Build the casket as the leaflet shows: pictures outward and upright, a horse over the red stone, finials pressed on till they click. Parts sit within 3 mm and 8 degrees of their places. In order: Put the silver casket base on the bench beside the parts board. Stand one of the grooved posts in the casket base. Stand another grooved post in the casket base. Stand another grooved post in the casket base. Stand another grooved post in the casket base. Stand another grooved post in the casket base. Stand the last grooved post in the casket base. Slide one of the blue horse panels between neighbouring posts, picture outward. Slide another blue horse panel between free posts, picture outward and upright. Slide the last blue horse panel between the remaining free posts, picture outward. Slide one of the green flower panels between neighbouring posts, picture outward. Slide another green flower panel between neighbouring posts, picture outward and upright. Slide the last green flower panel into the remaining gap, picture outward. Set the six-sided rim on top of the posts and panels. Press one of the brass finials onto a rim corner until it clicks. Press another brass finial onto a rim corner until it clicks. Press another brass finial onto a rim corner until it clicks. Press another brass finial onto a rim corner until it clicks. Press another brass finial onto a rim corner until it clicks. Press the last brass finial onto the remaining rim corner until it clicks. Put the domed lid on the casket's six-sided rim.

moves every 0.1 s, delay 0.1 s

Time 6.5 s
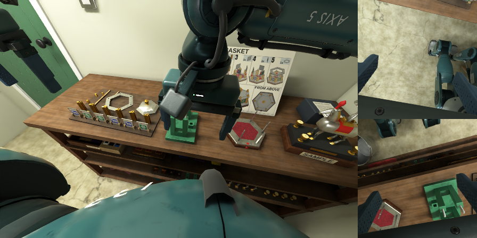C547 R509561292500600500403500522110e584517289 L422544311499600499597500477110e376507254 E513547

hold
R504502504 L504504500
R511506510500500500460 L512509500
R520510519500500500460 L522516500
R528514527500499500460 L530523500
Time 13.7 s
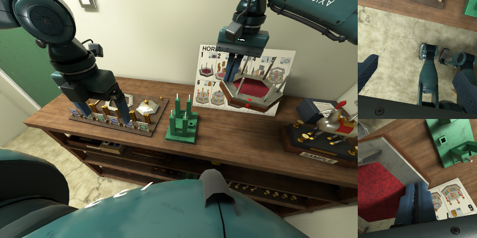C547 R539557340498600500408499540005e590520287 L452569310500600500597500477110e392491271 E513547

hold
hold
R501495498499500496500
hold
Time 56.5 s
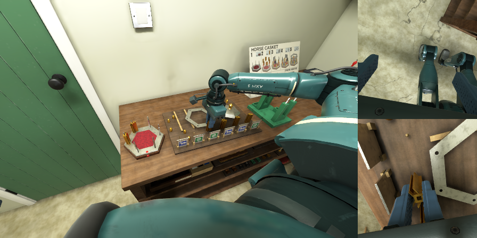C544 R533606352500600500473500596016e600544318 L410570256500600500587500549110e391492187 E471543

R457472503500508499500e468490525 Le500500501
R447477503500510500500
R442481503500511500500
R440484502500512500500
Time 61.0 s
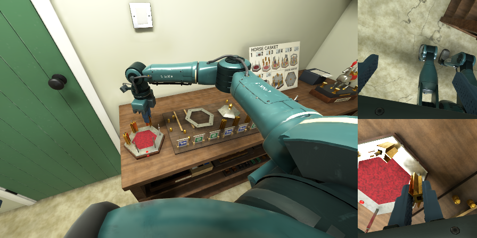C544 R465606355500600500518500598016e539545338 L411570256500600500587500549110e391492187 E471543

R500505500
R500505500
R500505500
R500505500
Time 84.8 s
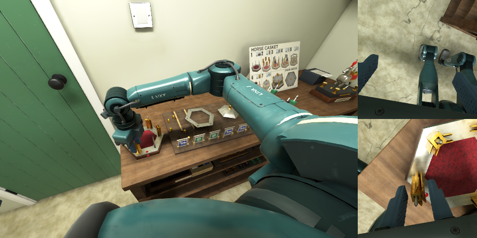C544 R459608321500600500517500599031e533545337 L411570256500600500587500549110e391492187 E471543

R508466503
R525472509500498500500
R542481515500496500500
R552491519500495500500
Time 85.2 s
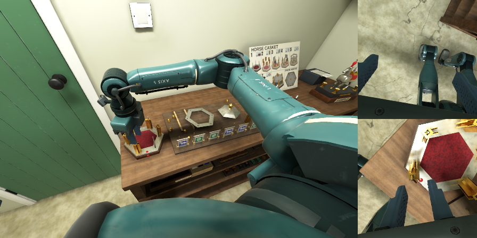C544 R466596324500600500515500599031e544539338 L411570256500600500587500549110e391492187 E471543

R554495520499494500500e557496498
R555498520499494499500
R555500520500494499500
R555502520500494499500
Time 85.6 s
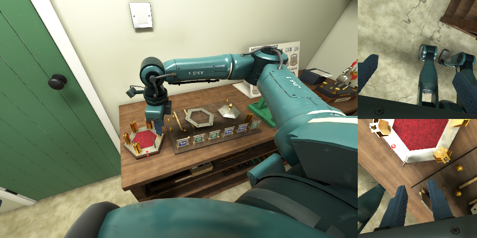C544 R489594332499600500506500600031e568539335 L410570256500600500587500549110e391492187 E471543

R555502520500495500500
R555502519500495500500
R555503519500494500500
R555503520500494499500
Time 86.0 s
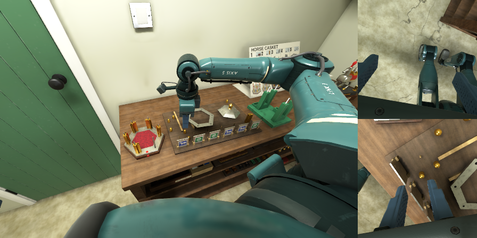C544 R512595340499600500498500600031e590541326 L410570256500600500587500549110e391492187 E471543

R556504520500495499500
R556504520500495499500
R555505520500494500500
R555505520500494500500
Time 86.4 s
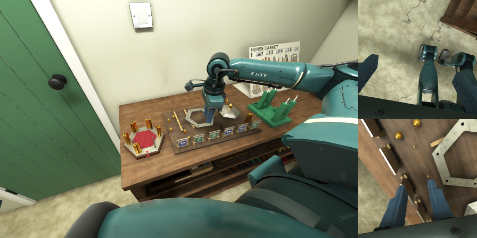C544 R536596349499600500490500599031e605542313 L410570256500600500587500549110e391492187 E471543

R555505519500494499500
R555505519500494499500
R554506519500494500500
R554507519500495500500
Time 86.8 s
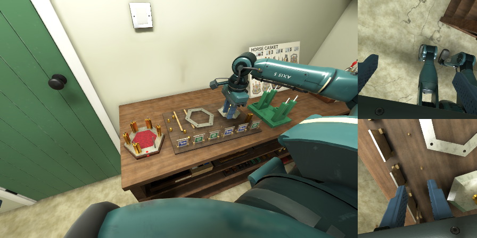C544 R559598357499600500481500598031e613542302 L411570256500600500587500549110e391492187 E471543

R553507519500495500500
R548508517500495499500
R540509514500496499500
R528510511500497499500
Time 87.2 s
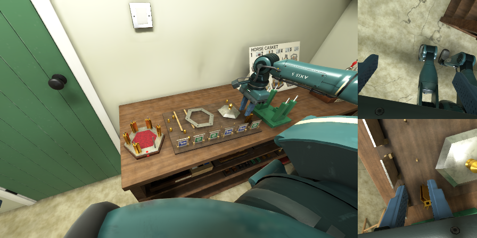C544 R580602364499600500474500597031e616542298 L410570256500600500587500549110e391492187 E471543

R518510507500498500500
R509506503
hold
hold
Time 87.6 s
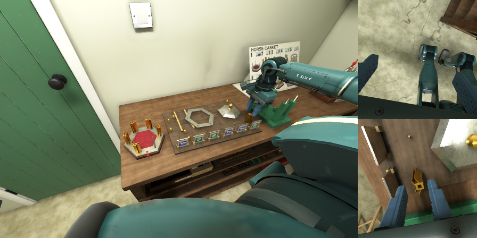C544 R587605367499600500472500596031e616542298 L410570256500600500587500549110e391492187 E471543

hold
R500504501500499499500
R501509502
R501514501
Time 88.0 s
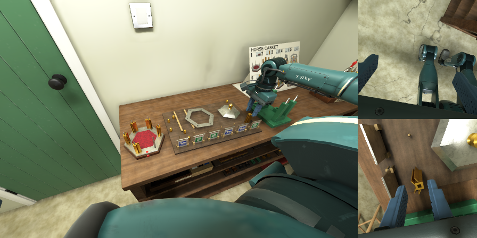C544 R587607367500600500471500596031e616542298 L411570256500600500587500549110e391492187 E471543

R500516501501500500500
R500515500
R500513500
R500507500
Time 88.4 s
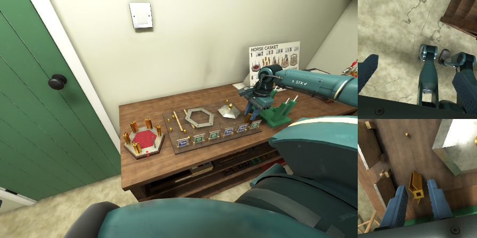C544 R587613367500600500471500596031e615543299 L411570256500600500587500549110e391492187 E471543

hold
R500500500
R500500500500500500469
hold
hold
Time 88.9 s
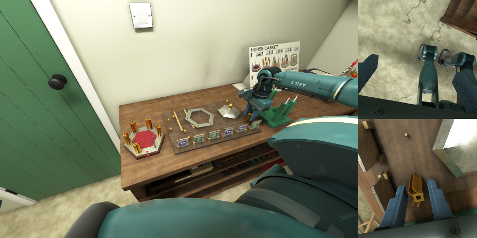C544 R587613367500600500471500596022e615543299 L411570256500600500587500549110e391492187 E471543

hold
hold
hold
R500490500
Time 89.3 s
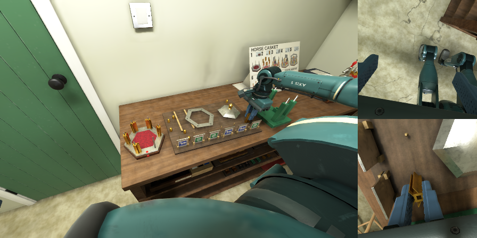C544 R587613367500600500471500596016e615543299 L411570256500600500587500549110e391492187 E471543

R498480499500501500500
R488475496500507500500
R476475492500515500500
R464478487500524500500
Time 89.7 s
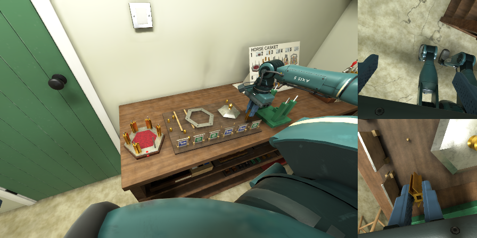C544 R582604366500600501481499598016e616542298 L410570256500600500587500549110e391492187 E471543

R455481484500530500500
R450485482500533500500
R448488481500534500500
R448490481500535500500
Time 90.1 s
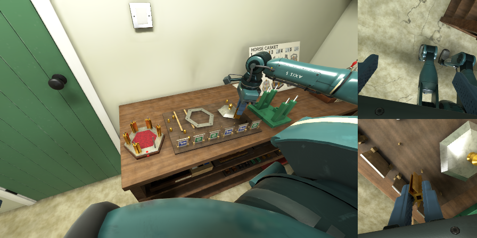C544 R562598358501600501527499596016e613542302 L411570256500600500587500549110e391492187 E471543

R449491481499535500500
R449491482500535500500
R449492482500534500500e478499525 Le500500500
R448492481500535501500
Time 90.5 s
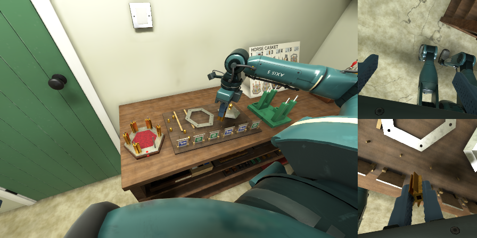C544 R541594350501600500569499572016e605543312 L410570256500600500587500549110e391492187 E471543

R448493481500535501500
R449494481500535500500
R449494482500535500500
R449494482500535500500
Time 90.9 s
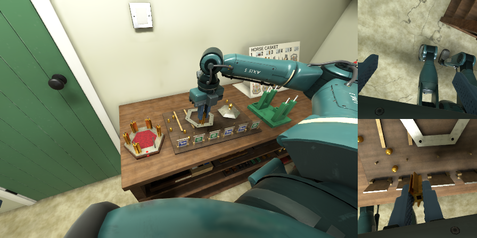C544 R519591342500600500596500530016e592543324 L411570256500600500587500549110e391492187 E471543

R448494481500535500500e457496525
R448495481501535501500e455495522
R449496481501534501500e453496517
R451497482500534500500e453496515
